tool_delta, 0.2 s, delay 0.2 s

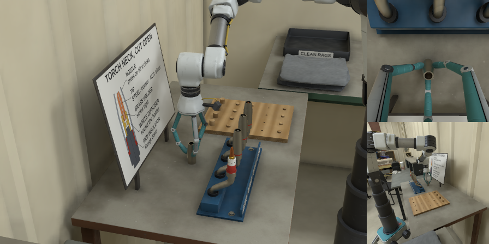R 6 824 1316, 0 100 0, -72 0 -70, 22, tips 0 -16 199, 15 10 199, -15 9 200. Base. Camera 869, -1 48 88, 100 2 0

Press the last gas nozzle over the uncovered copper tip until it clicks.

R500500470500500500485t500511496i486491494m515491494 B500500500
